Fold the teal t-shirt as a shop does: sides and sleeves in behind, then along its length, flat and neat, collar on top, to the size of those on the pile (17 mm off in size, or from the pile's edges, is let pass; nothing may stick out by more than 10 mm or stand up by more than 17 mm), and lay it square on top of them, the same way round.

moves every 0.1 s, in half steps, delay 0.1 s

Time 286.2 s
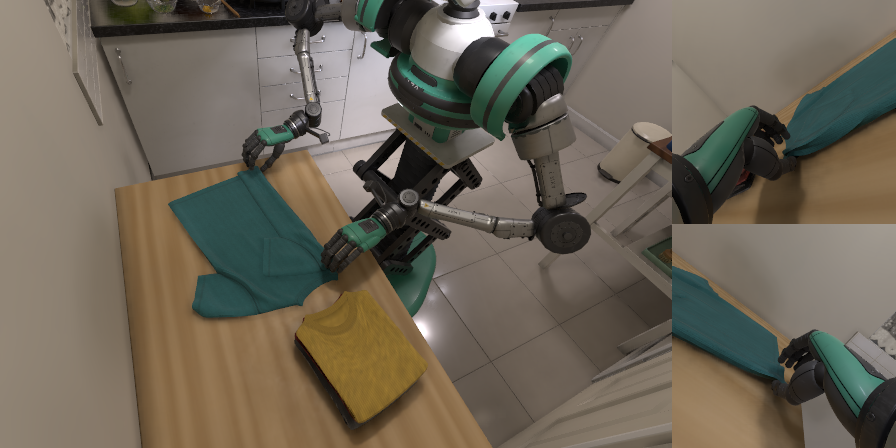C550 R461664438454582465434442451030t515525624i521570626m504570625r487570622l472572609e486597541 L517664363454582466566557549030t515475624i521431626m504430625r487430621l472428609e637626368

R507496504t500496500i500503500m500503500r500503500l500503500 L507494504
R507496506502500498500t500496500i500503500m500503500r500503500l500503500 L507494506t500504500i500496500m500496500r500496500l500496500
R509494506i500503500m500503500r500503500l500503500 L508494508502500498500i500498500l500498500
R509492506503502497500t500497500i500503500m500503500r500503500l500503500 L508494508503500497500t501504500i500497500m500497500r500497500l500497500
R508494508503502497500t500497500i500503500m500503500r500503500l500503500 L509494506503502497500
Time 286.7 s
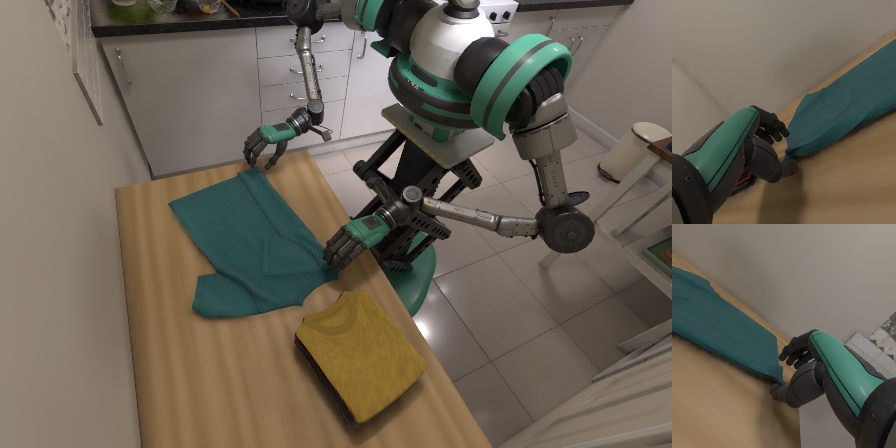C550 R463662439455583466434444451041t515519624i521575626m504575625r487575622l472577609e487596542 L519663365455583467566556549040t514480624i521426626m504426625r487425622l472423609e638625368

R509492506503500497500 L509494506503502497500i500498500m500498500r500498500l500498500
R509490506505500497500i500501500 L509490506503500495500
R509486506505500495500 L507486506503500495500t500501500l500499500
R507482506503500495500 L507482506503500495500
R507478504504500493500 L507478506506500493500
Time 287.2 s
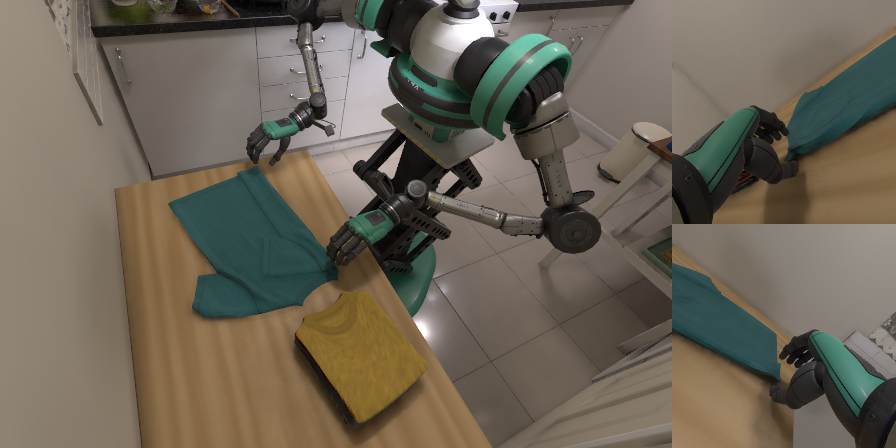C550 R465660441458586470431448449045t514517624i521577626m504577625r487577622l472579609e487594544 L521661366458585470569552550044t515483624i521424626m504423625r487423622l472421609e639623366

R505476503506500491500 L505476503506500491500
R503474503508500492500 L503474503506500491500
R502472500506500491500 L503472503506500491500
R502470500506498491500 L502470500506500491500
R500468500506498491500 L498468500506500491500
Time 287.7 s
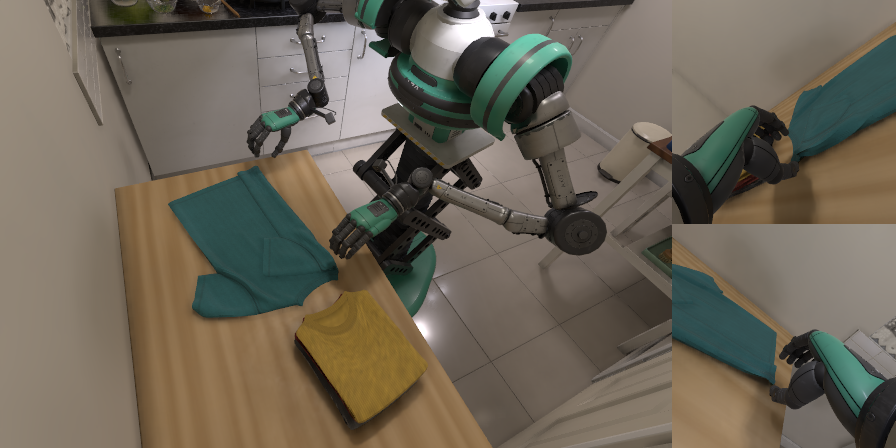C550 R466653442465590474427457447046t514517624i521577626m504577625r487577622l472579609e488590547 L522654367465590474573544553045t515483624i521424626m504423625r487423622l472421609e638621363

R497466497508500492500 L495466497508500492500
R493464494508500492500 L493464494508500490500
R493462494508500490500 L491468494507500489500
R493464494507500489500 L493482496e480500487
R497478497 L498494500
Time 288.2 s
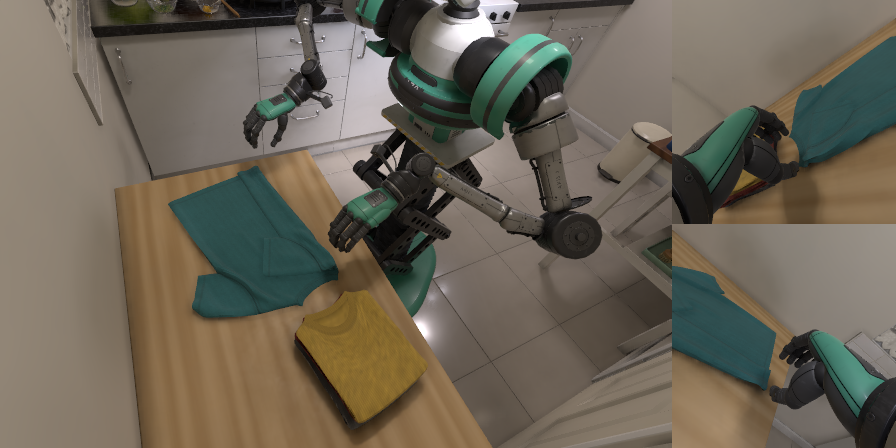C550 R465644441474594481424467444046t514517624i521577626m504577625r487577622l472579609e488585548 L521646366473594480576534556045t515483624i521424626m504423625r487423622l472421609e633621359

hold
hold
hold
R477500483502500498500t501501500i500499500m500499500l500499500 L487500493505500497500t500501500i500499500m500499500r500499500l500499500
R456500466505500495500m501500500r500499500 L475502484508500494500t500502500i500497500m500498500r500498500l500498500
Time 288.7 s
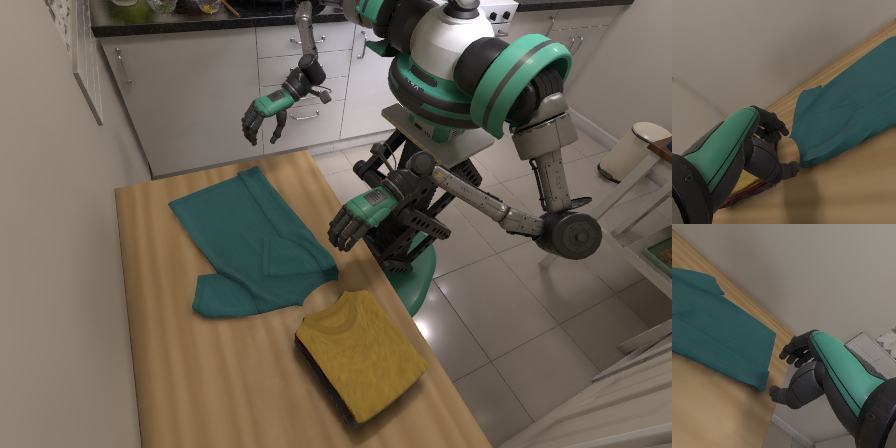C550 R465642441475595482423469444045t514517624i521577626m504577625r487577622l472579609e488584548 L521646366473594480576533556045t515483624i521424626m504423625r487423622l472421609e632620358

R446502457506500493500t501505500i500497500m500499500e468506458 L468504478506498491500t500502500m500498500r500498500l500498500
R448504460504500493500t500500501i500499500l500499500e472502459 L469506481506498491500t500502500m500498500r500498500l500498500
R449502462503500495500t500504500i500497500m500498500r500499500 L471506483506500491500t500502500i500498500m500498500r500498500l500498500
R453502465505500495500t500499500i500499500m501500500r500499500l500499500 L475506484506500491500t500502500m500498500r500498500l500498500
R454504465506500493500m500499500r500499500 L477508485506500493500t500502500i500498500m500498500r501498500l500498500
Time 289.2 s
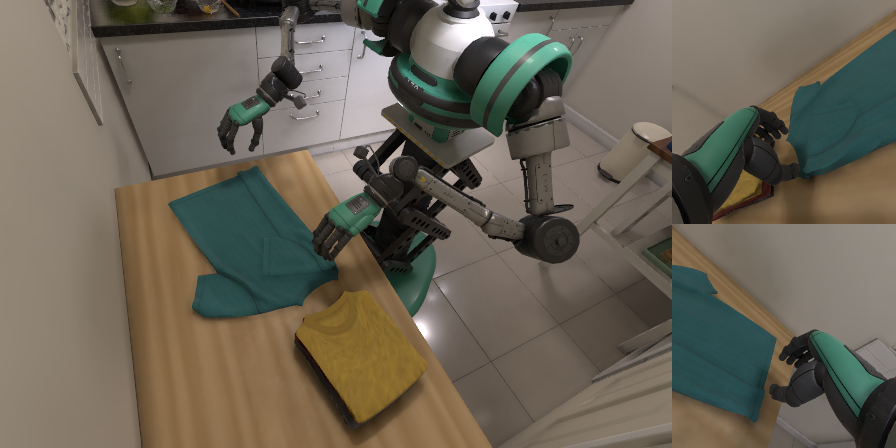C550 R451643431481597486422476442040t515520624i521574626m504575625r487576622l472578609e481586538 L513647362481597486578523558051t515486624i521420626m504420625r487420621l472418609e623624358

R453504465503500495500t500499500m500499500r500498500l500499500 L476508487506500493500t500502500i500498500m500498500r501498500l500498500
R454506465503500495500r500499500 L478508489506500493500t500502500r500498500
R456506468503500495500t500502500m500498500r500499500l501498500 L480508489505500495500t500502500i500498500m500498500r500498500l500499500
R458506468503500495500t500504500i500497500m500499500r500499500e482498459 L482508490505500495500
R460506469503500495500t500502500i500499500m500499500l500499500 L484508490505500495500r500499500l500499500
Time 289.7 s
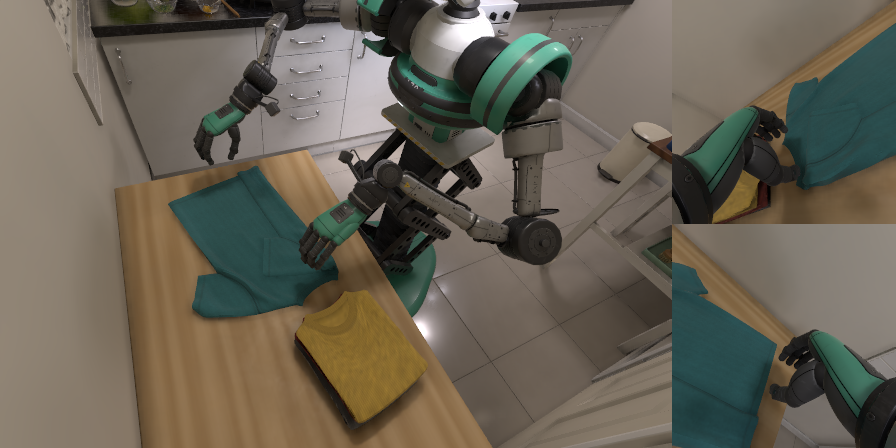C550 R440645422487599490421483442040t515519624i521574626m504574625r487575622l472577609e476588527 L508650359487599491579516559056t515488624i521418626m504418625r488417621l472415609e615626358

R460508469505500497500t500503500i500497500m500499500r500499500l500499500 L483510492505500495500t500501500
R461510471505500497500t500499500i500500499m500501500r500499500 L483512492503500495500i500499500m500499500r500499500
R463512471503500495500t499500500i500501500m500499500r500499500 L485514493503500495500t500501500
R463514471503500495500i500501500m500498500r500498500l500499500 L485516493503498495500t500501500r500499500l501499500
R463516471503500497500t500504499i500497500m500499500r500499500 L487516493503498495500t500501500
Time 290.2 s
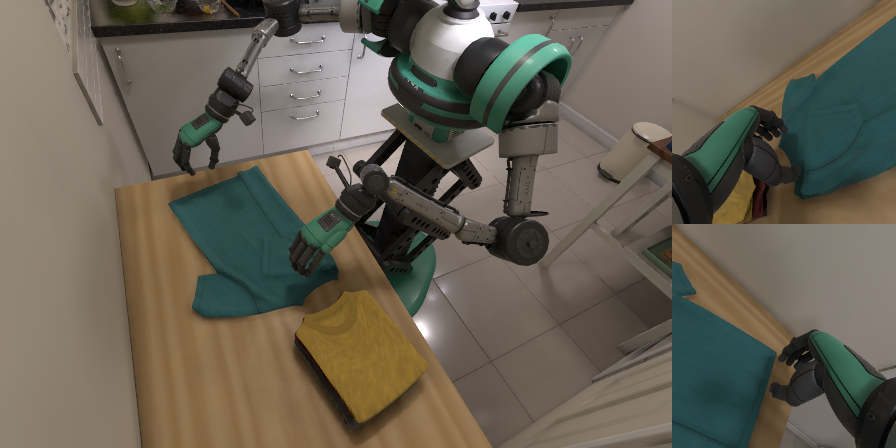C550 R429648414492600495420491441036t515521624i521572625m504573625r487573622l473575609e472589515 L503653357493600495580509559058t515490624i521416626m504416625r488416621l472414609e609628358

R465516474503500497500t500501500i500498500m500498500r500499500l500499500 L487516493503500495500t500501500r500499500
R467518474503500497500t501504500i500498500m500499500l500499500 L487518493505500495500
R467520474503500497500t500500501m500498500r500499500l500499500 L489518493505500497500
R468522477503500495500t500503500i500498500m500499500r500499500l500499500 L491518496503500497500
R470524477503500497500t500499500i500499500m500499500r500498500l500498500 L491520496503500497500t500501500i500499500m500499500
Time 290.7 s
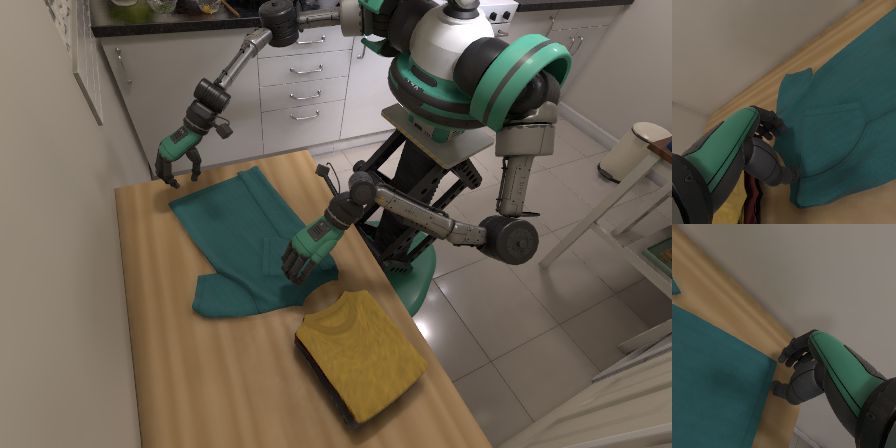C550 R420653407497600498420496440031t515524624i521569625m504570625r488571622l472574609e471591503 L500658355497600499580503560059t515490624i521416626m504416625r488415621l473413609e604629359

R470524477503500497500 L493522496503500497500
R474524480503500497500t500499500i500501500e504502454 L495520497
R485514486 L496512499
hold
hold
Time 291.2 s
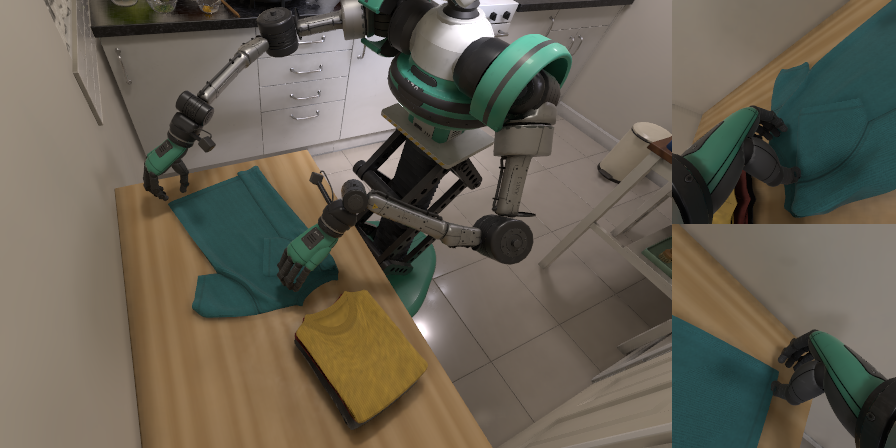C550 R414658402500600500420500440031t515524624i521569625m504570625r488570622l472572609e472592492 L498663354499600500580500560061t515491624i521415626m504415625r488415621l473413609e602629360

hold
L500504500
L500510502500500498500
L499514504
L497512503
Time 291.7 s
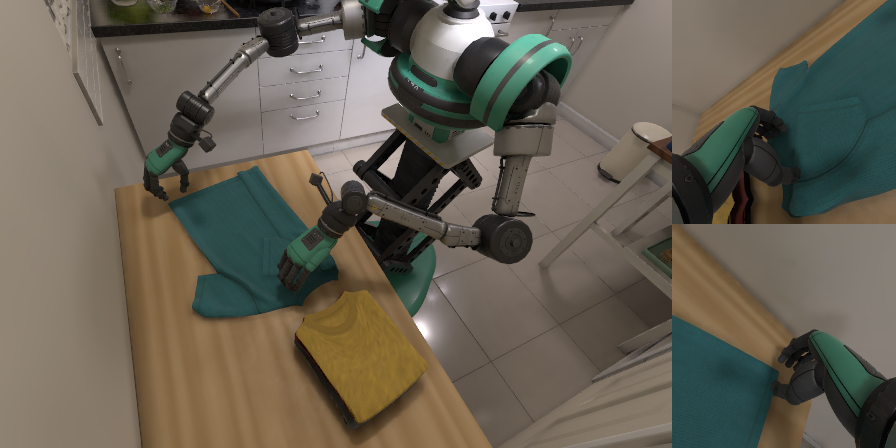C550 R414658402500600500420500440031t515524624i521569625m504570625r488570622l472572609e472592492 L498664355500600500580500560061t515491624i521415626m504415625r488415621l473413609e602630360

L497512503
L499510504
L500506502
hold
hold
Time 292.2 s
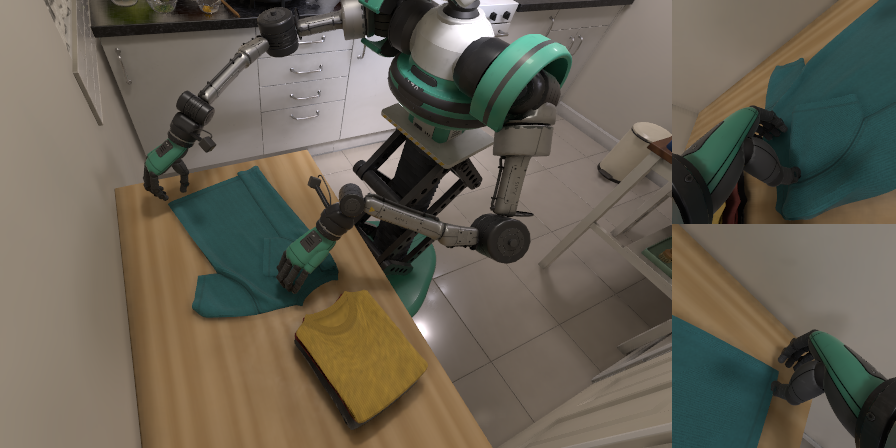C550 R414658402500600500420500440031t515524624i521569625m504570625r488570622l472572609e472592492 L498667355500600500580500560061t515491624i521415626m504415625r488415621l473413609e602630361

hold
L500500500
L500502500
hold
L500504502
hold
L502504500
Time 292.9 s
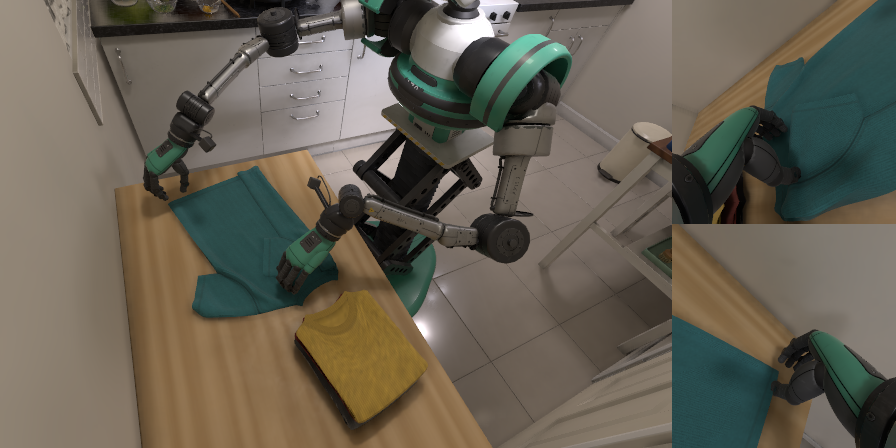C550 R414658402500600500420500440031t515524624i521569625m504570625r488570622l472572609e472592492 L498668356500600500580500560061t515491624i521415626m504415625r488415621l473413609e602631361

hold
L500502500
L500502500
L500504500
hold
hold
Lt501500500
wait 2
L500502500500502498500
L500502500501500496500
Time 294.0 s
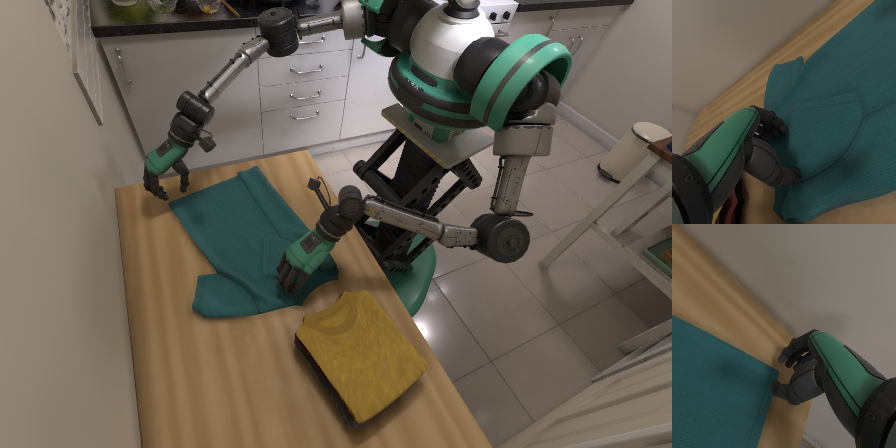C550 R414658402500600500420500440031t515524624i521569625m504570625r488570622l472572609e472592492 L498668356500600501580499560061t515491624i521415626m504415625r488415621l473413609e602631361

L500504500503500497500
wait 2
Lm501499500
hold
Li499499500
hold
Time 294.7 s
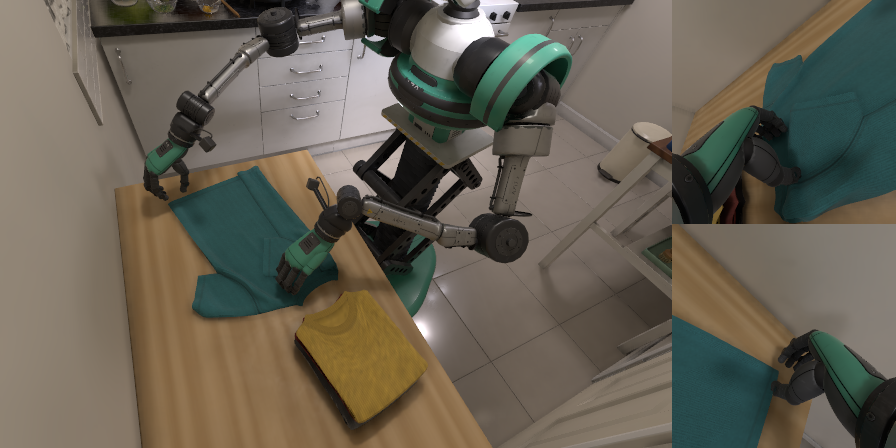C550 R414658402500600500420500440031t515524624i521569625m504570625r488570622l472572609e472592492 L498668356502600502580497559061t515491624i521415626m504415625r488415621l473413609e601631361

hold
Lt500501500i500498499m500498500r500498500l500498500
L504504501t500502500i500497499
L503504503t500504500i500496500m500496501r500497500l500498500
L503502503i500496500m500496501l500499500
L505502503t500506500m500494500r500497500l500497499
L505504503t500505500i500499500
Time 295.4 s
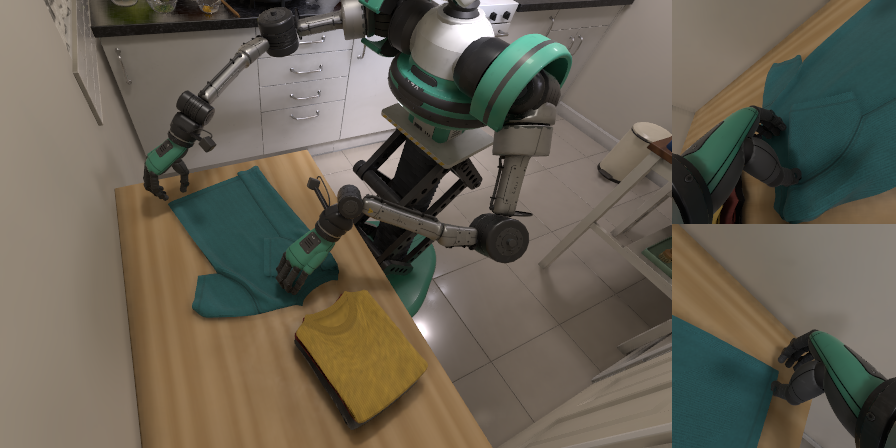C550 R414658402500600500420500440031t515524624i521569625m504570625r488570622l472572609e472592492 L498668356502600502580497559067t515494624i521411625m504412625r488412621l473411609e601631361

Lt500506500i500498501m500494500r500497500l500497499
L503504503t500505500m500494501
L503502503t500506499i500497500m500493500r500497500l500497499
L503502503
L504504501t501505499i500496499m500493500r500497500l500497499
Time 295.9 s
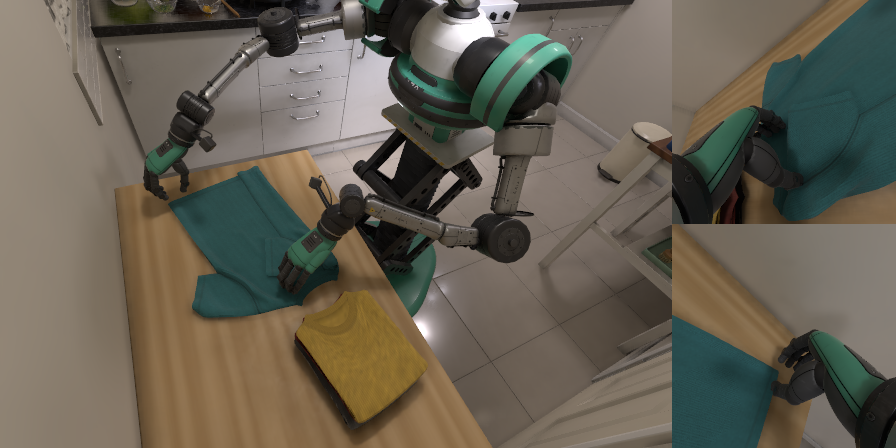C550 R414658402500600500420500440031t515524624i521569625m504570625r488570622l472572609e472592492 L499668357502600502580497559079t515501624i521407626m504406625r487408622l473406607e602631361

L504502501
L504502501t500504500i501496500m499494500r500497500l500498499
L504504501i500499500
L504502501t500503500i500499500m499495500r500497500l500497499
L504502501
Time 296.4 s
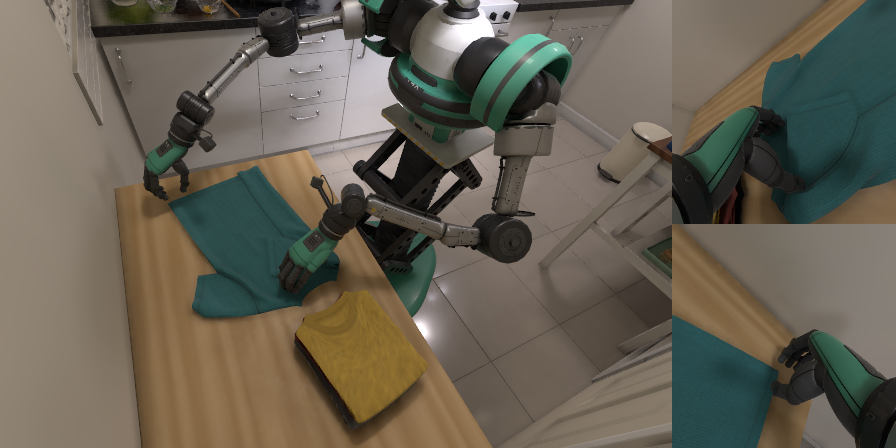C550 R414658402500600500420500440031t515524624i521569625m504570625r488570622l472572609e472592492 L500668357502600502580497559089t515506624i521403625m504401625r487404622l473405607e603631361

L504504501r500498500
Lt500500501m500498501
Lt500499501
Lt500498501m500500501
Lt500496501i500504501r500504500l500502501
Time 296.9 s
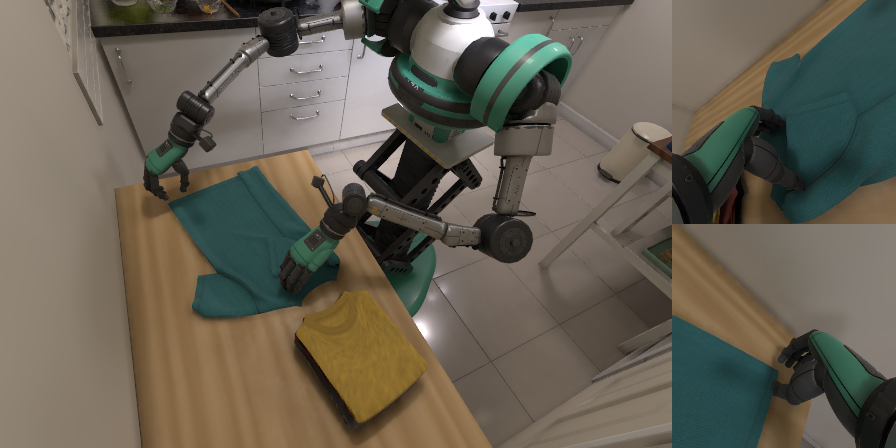C550 R414658402500600500420500440031t515524624i521569625m504570625r488570622l472572609e472592492 L500668358502600502580498559091t515507625i521402625m504399626r487402622l472401605e604631361

Lt500489502i500508501m500503500r500505500l500504502
L502502500t500482502i500511501m500505500
L502496500t500488501i500506501m500504500r500502500
L500492498t500496500i500501500r500502500l500502501
L500486498t500502499r500503500l500503501
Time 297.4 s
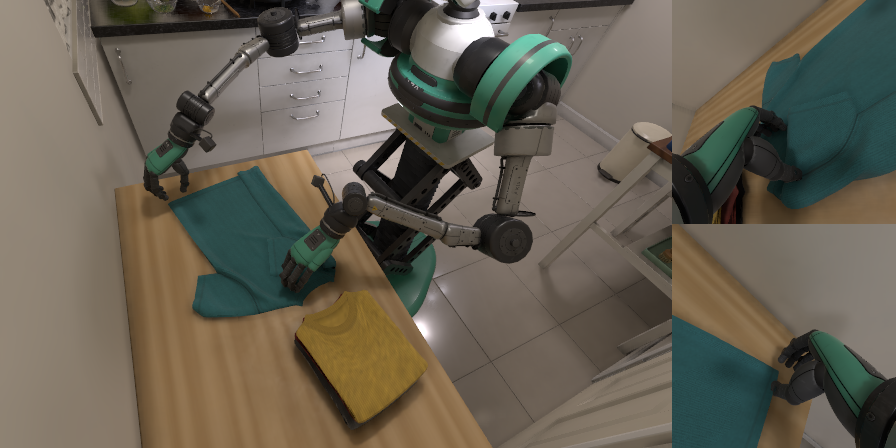C550 R414658402500600500420500440031t515524624i521569625m504570625r488570622l472572609e471592492 L500668358503600502580497559070t515492627i521412626m504403626r487407622l472405607e604631361

L500482500t500504499i500498500r500502500l500501501
L500478502498500502500t500506499i500496500m500499500r500498500l500498499
L498474502497500503500t500507499i500494500m501500500r500495500l500496498
L496472501497500505500t500507499i500494499r500494500l500495498
L494468501494500507500t500502500i500499500r500499500l499497499
